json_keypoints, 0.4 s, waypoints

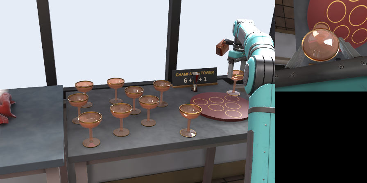R 635 -640 147, 0 0 -100, 0 100 0, 85. Camera -122 536 600, 74 -55 -39, -59 -80 1
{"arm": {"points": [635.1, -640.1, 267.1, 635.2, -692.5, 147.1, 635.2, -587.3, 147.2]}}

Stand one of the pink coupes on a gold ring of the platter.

{"arm": {"points": [635.9, -639.9, 241.0, 635.9, -689.7, 120.9, 635.9, -589.7, 121.1]}}
